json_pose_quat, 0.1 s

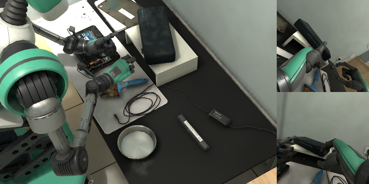R 534 52 146, 57 48 -67, 79 -7 61, 32, tips 15 23 125, 24 70 125, 6 70 125, -10 40 66, -21 39 59. L 529 149 131, 23 -97 4, -97 -24 -1, 0, tips 67 -95 80, 23 -42 60, 5 -41 60, -12 -35 48, -29 -44 57. Camera 126 -988 1412, 24 56 -79, 88 -47 -6
{"right": {"position": [0.534, 0.052, 0.146], "rotation": [0.054, 0.610, 0.680, 0.404], "gripper": 0.032, "thumb": [0.015, 0.023, 0.125], "index": [0.024, 0.070, 0.125], "middle": [0.006, 0.070, 0.125], "ring": [-0.010, 0.040, 0.066], "little": [-0.021, 0.039, 0.059]}, "left": {"position": [0.529, 0.149, 0.131], "rotation": [0.442, 0.543, -0.432, 0.568], "gripper": 0.000, "thumb": [0.067, -0.095, 0.080], "index": [0.023, -0.042, 0.060], "middle": [0.005, -0.041, 0.060], "ring": [-0.012, -0.035, 0.048], "little": [-0.029, -0.044, 0.057]}}

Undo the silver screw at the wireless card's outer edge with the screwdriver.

{"right": {"position": [0.534, 0.053, 0.145], "rotation": [0.053, 0.610, 0.680, 0.403], "thumb": [0.015, 0.023, 0.124], "index": [0.024, 0.069, 0.125]}, "left": {"position": [0.516, 0.149, 0.130], "rotation": [0.494, 0.498, -0.474, 0.533], "thumb": [0.065, -0.096, 0.079], "index": [0.023, -0.045, 0.056], "middle": [0.005, -0.044, 0.056], "ring": [-0.012, -0.038, 0.047], "little": [-0.029, -0.045, 0.057]}}
